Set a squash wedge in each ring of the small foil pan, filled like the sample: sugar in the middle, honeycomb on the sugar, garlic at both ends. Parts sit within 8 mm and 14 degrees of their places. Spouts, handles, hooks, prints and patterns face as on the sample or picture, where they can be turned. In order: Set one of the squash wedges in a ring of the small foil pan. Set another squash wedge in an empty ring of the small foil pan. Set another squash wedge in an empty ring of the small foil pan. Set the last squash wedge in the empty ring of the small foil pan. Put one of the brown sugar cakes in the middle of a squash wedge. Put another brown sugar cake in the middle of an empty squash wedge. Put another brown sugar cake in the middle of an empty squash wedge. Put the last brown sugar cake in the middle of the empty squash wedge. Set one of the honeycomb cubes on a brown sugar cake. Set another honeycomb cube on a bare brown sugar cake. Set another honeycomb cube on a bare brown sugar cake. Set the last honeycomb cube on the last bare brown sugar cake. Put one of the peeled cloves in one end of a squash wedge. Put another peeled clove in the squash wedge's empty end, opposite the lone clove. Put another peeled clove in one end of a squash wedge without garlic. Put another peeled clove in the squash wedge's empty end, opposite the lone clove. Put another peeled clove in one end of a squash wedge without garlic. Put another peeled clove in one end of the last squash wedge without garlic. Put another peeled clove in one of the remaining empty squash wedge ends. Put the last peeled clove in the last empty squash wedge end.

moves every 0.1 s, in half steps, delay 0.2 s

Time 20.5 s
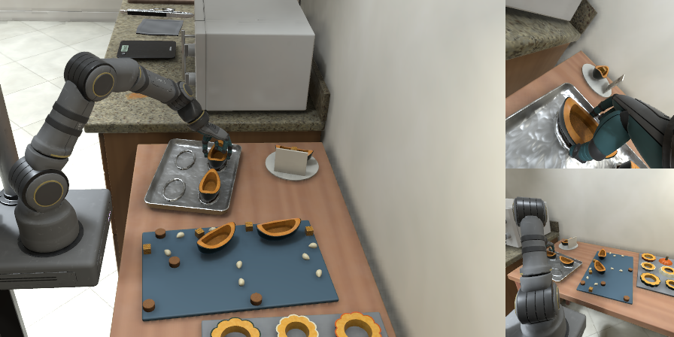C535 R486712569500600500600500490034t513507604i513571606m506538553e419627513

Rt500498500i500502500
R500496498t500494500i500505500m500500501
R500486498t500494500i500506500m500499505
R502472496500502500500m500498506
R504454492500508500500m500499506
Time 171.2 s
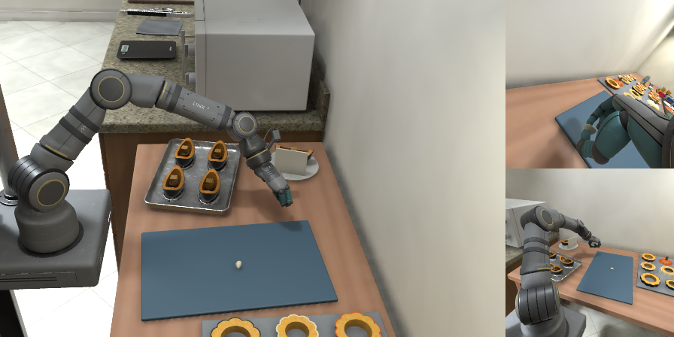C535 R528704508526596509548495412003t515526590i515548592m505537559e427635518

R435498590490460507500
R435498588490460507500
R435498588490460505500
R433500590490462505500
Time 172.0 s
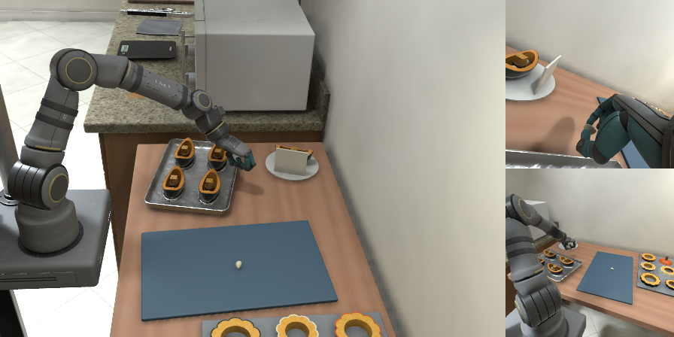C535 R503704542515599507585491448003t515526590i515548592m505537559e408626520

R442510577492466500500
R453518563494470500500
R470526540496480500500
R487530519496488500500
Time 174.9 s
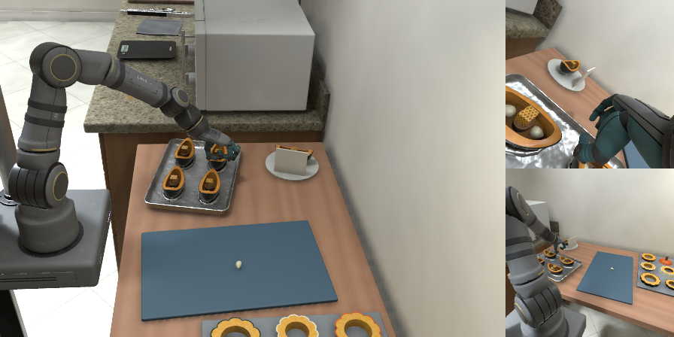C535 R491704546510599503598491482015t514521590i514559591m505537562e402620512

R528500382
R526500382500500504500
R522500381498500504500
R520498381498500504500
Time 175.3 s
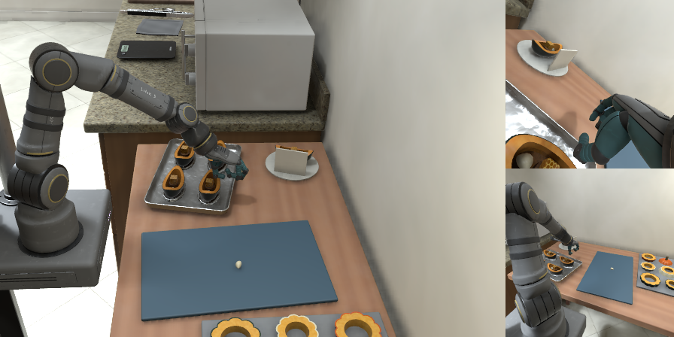C535 R497704525508600502598493482015t514520590i514559591m505537562e404617503

R516498381498500504500
R512500381
R508500379498500504500
R505500378498498504500
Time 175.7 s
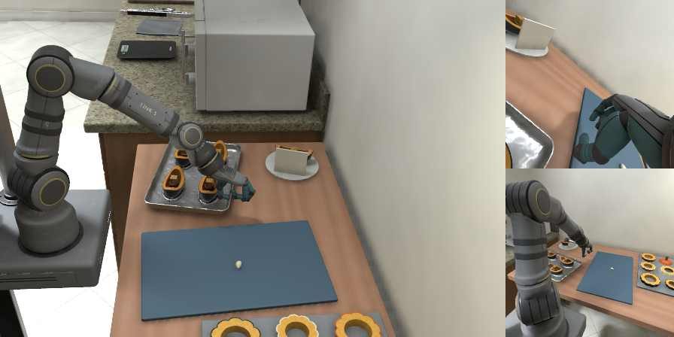C535 R500704503505600501598495483015t514520590i514559591m505537562e406616496

R505502378498498504500
R506506382498500504500
R508518395498500504500
R509526415
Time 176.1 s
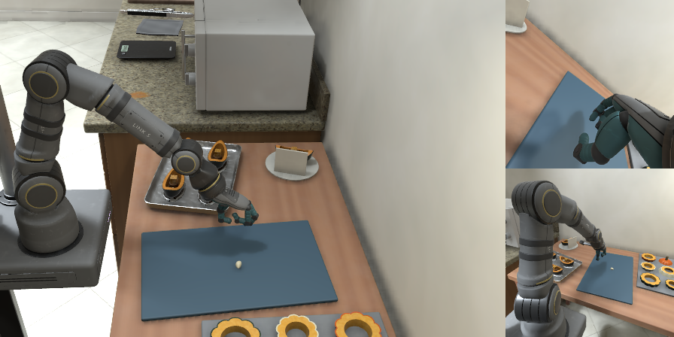C535 R502704481503600501599498483015t514520590i514559591m505537562e408616489

R511532443
R508528466500500502500
R507520484
R506510492
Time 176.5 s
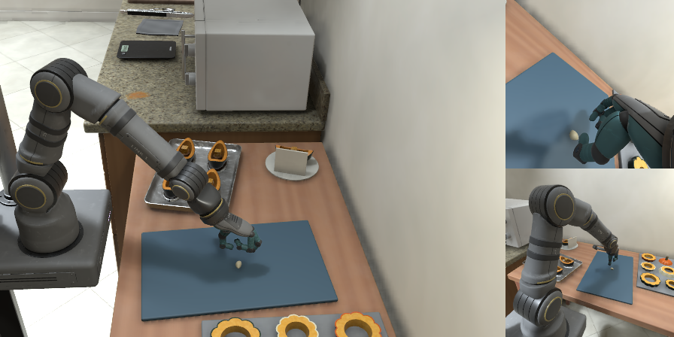C535 R503708465501600500599499483015t514520590i514559591m505537562e414618484

R502504498
hold
R500500500
hold
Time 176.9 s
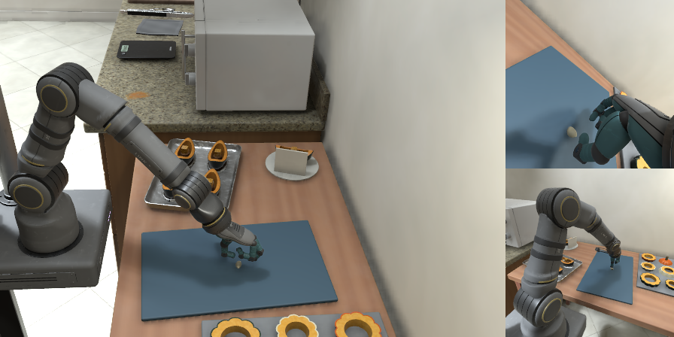C535 R504711462500600500599500483015t514520590i514559591m505537562e416619482

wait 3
R500500500
hold
hold
R500510504
R501522510
R501530510
R500532508500502500500t500503500i500497500
R500528504t500505500i500495500
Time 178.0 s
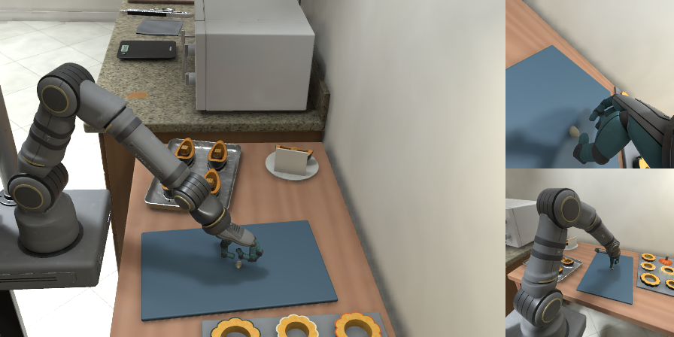C535 R504712463500600500599500483015t514520590i514559591m505537562e417620482

R500522502
R500514500i500495500
Ri500495500
Rt500501500i500495500
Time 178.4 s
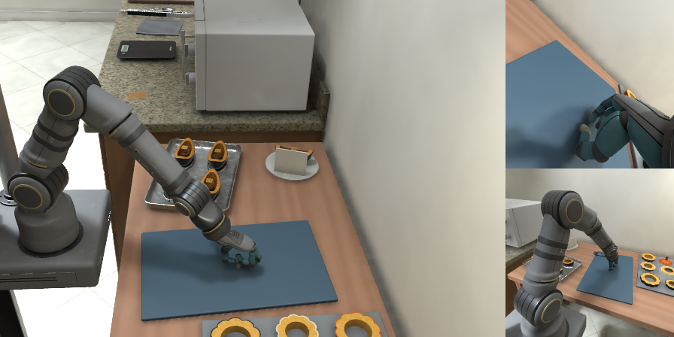C535 R504718464500600500598500482009t514524590i514555592m505537562e419621482

Rt500502500i500495500
Rt500503500i500495500
Ri500495500
Rt500500499i500498499m500500499
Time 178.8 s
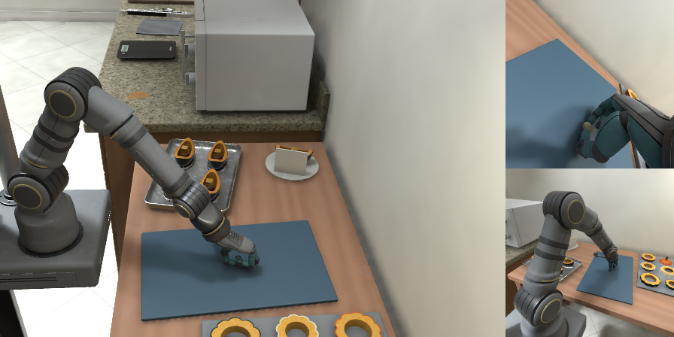C535 R504719464500600500598500482005t514526590i515550592m505537562e420621481

Rm500500498
Rm500500497
Rt501503499i501497499
R502488500
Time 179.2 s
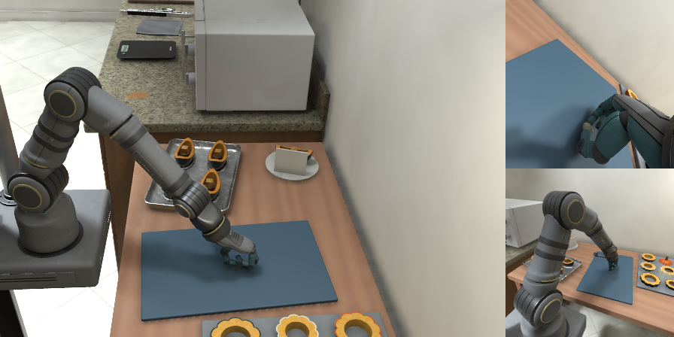C535 R504719464500600500598500482004t514526590i515548592m505537562e420621481

R500474500
R498454504
R495442514498500500500
R484436543
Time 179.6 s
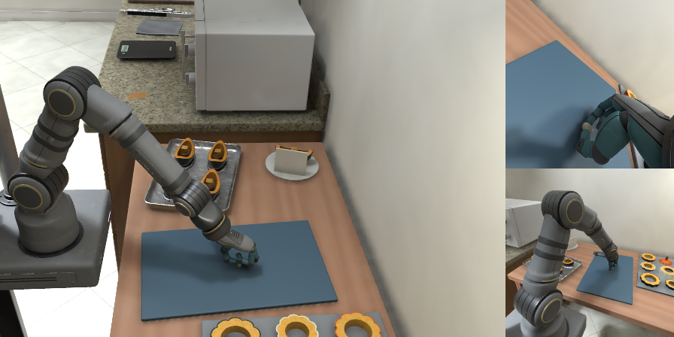C535 R504717464500600500598500482003t515526590i516548592m505537559e419620482

R472442572496500500500
R461462594496500500500
R456482607496502500500
R454496613494502500500
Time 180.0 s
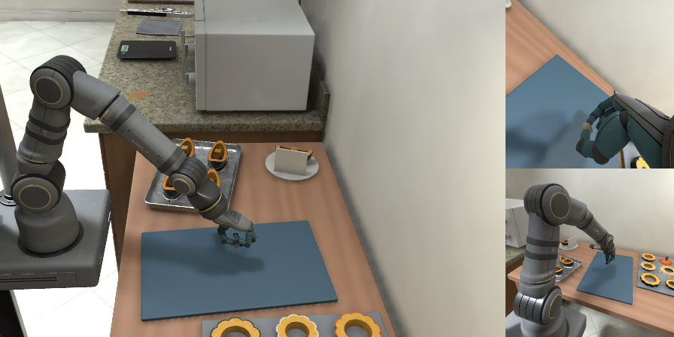C535 R501706471500600499598500482003t515526590i516548592m505537559e410617488

R456500615494500498500
R456500613492500498500
R456500613492500498500
R456498613492502498500
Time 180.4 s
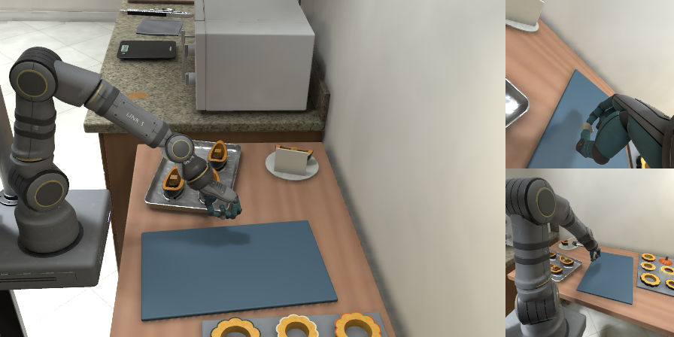C535 R493704491500600495598499482003t515526590i516548592m505537559e401615489

R456500613492502498500
R456500613490502499500
R454500613488502499500
R454500613488502499500
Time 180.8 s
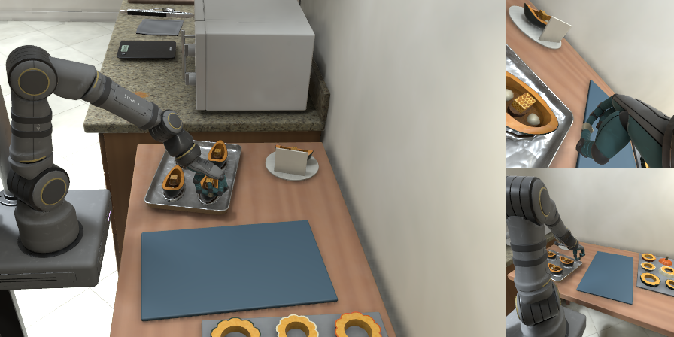C535 R484704512502599489598496481003t515526590i516548592m505537559e398614490

R454500611488502499500
R456500611486500499500e506516570
R456502613486500499500
R454502613484502499500
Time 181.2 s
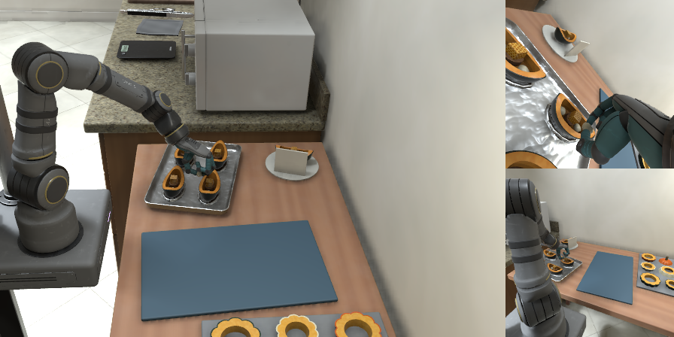C535 R475704533503598481598493480003t515526590i516548592m505537559e400616499

R456504609484502499500
R459510596486502499500
R468518580488500499500
R481526549492500500500
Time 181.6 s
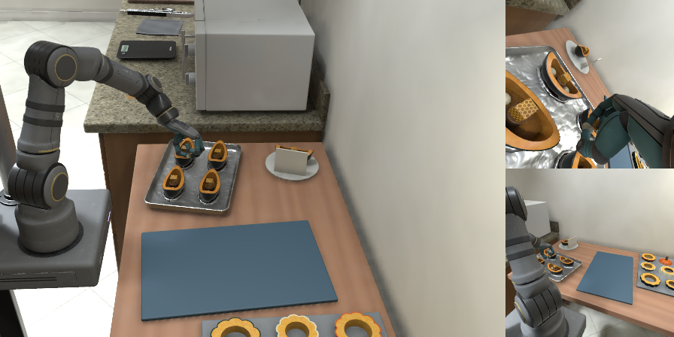C535 R467704553504596471598490480003t515526590i516548592m505537559e400620514

R491528525494500500500
R498524506
R500520500
R502514498
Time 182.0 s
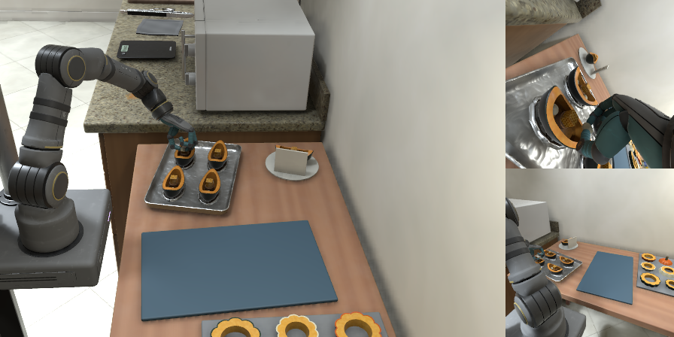C535 R462708564504594465597488481003t515526590i516548592m505537559e401626524

R502508498
hold
hold
hold
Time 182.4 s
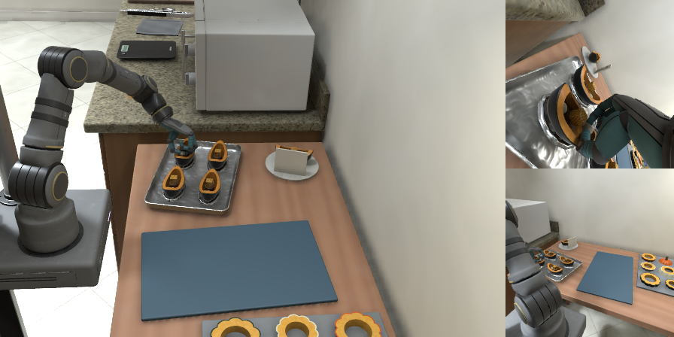C535 R462711565504593464597488481003t515526590i516548592m505537559e401628525

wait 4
Rt500501500i500499499m500500499
R502500496t500501500i500499500m500500501
Rt500499500i500501500m500500501
Rt500498500i500502500m500500501
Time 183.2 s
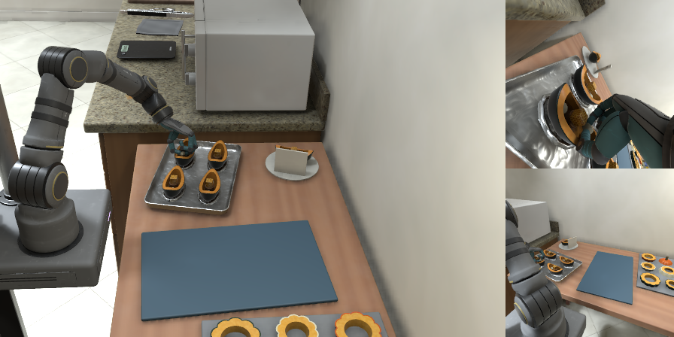C535 R462711565504593464597488481003t515526590i516548592m505537559e401628525

R502498498t500497500i500503500
Rt500500499i500500499m500500499
Rt499495500i499507499m500500501
R500494498t500497500
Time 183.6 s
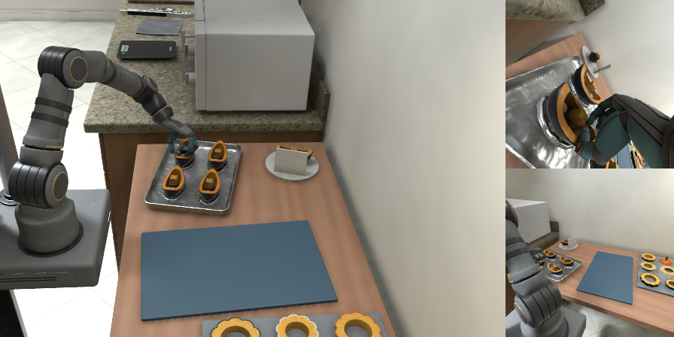C535 R462711564504593464597488481007t515524591i516550592m505537560e401628525

R500486498t500499500i499506500m500500502
R500474498502500502500t500501500
R502456498506502506500m500500501
R504438496513502511500t499497500i499503500m500500501
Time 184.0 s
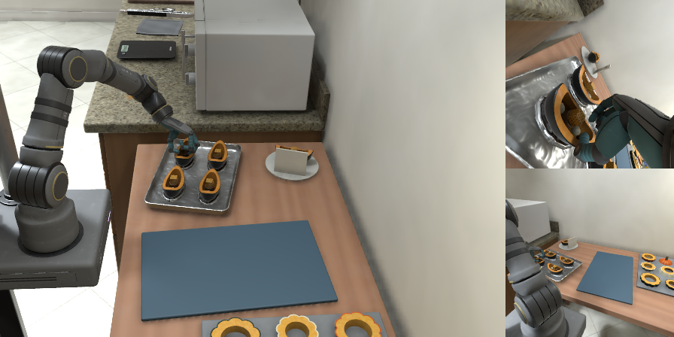C535 R462710564504593465597488481012t514522590i515556591m505537561e401627525

R508414492517502515500t499492500i499509500
R509398487521502519500t498489501i498511500
R513390479523502523500
R518392469523502525500t499495500
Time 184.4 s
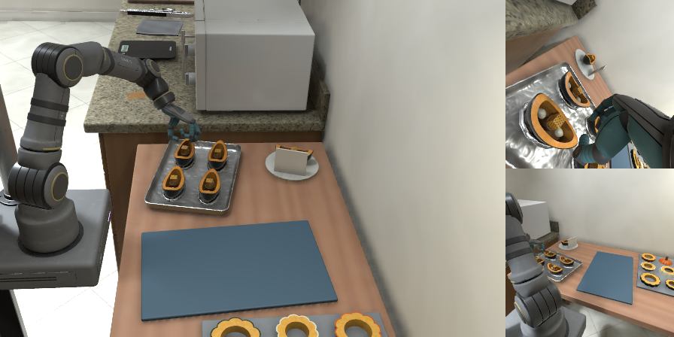C535 R463697564497596472598497479019t514518590i514561592m505537562e401623518

R527402452525502523500
R539418436525504523500
R548446415523504523500
R555472407523502523500
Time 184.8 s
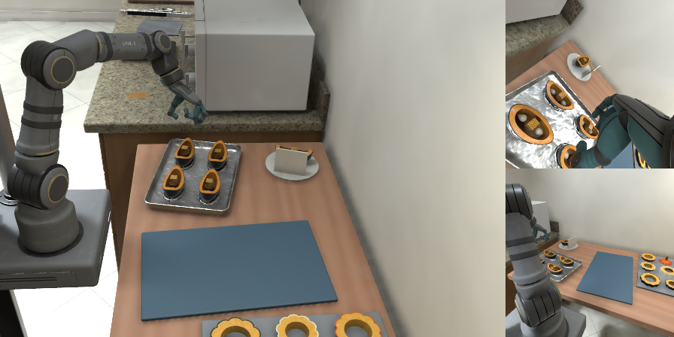C535 R466678558482598488597515479029t512511591i513568592m505537562e401618506

R551492409521502521500
R546498421519502517500
R533500442513502513500
R524500459508500508500
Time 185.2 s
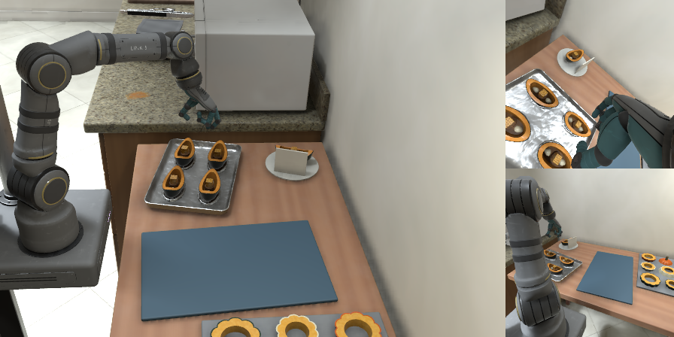C535 R475673543468595502593531480029t512511591i513568592m505537562e401616498

R515500475504500504500
R507500486
R504500492
hold
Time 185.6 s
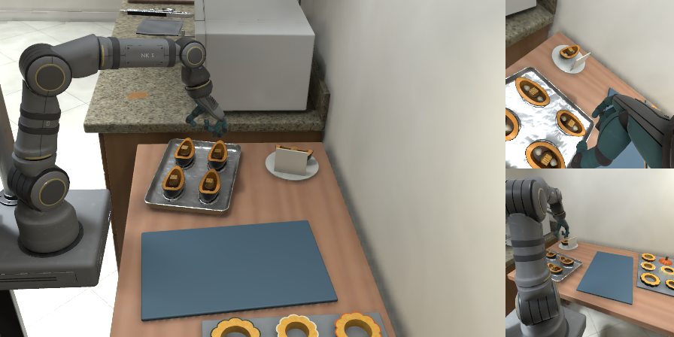C535 R478673536464593507591537482029t512511591i513568592m505537562e403616496

R502500498
hold
hold
hold
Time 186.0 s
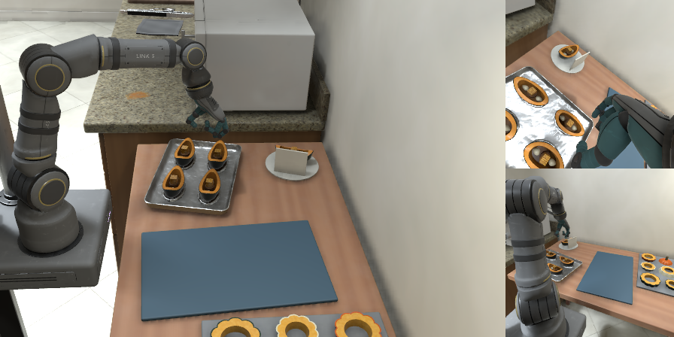C535 R479673535464593507591537482029t512511591i513568592m505537562e403616496

hold
hold
hold
hold
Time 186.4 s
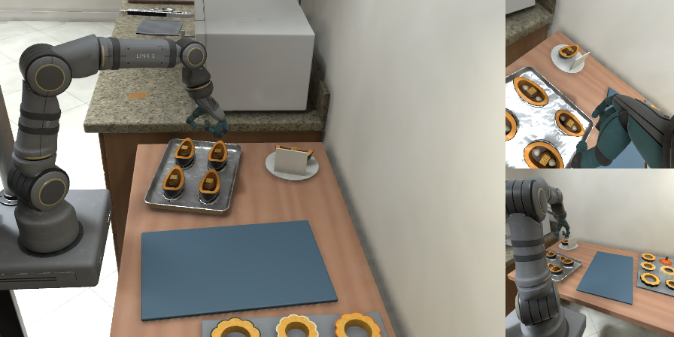C535 R479673535464593507591537482029t512511591i513568592m505537562e403616496

hold
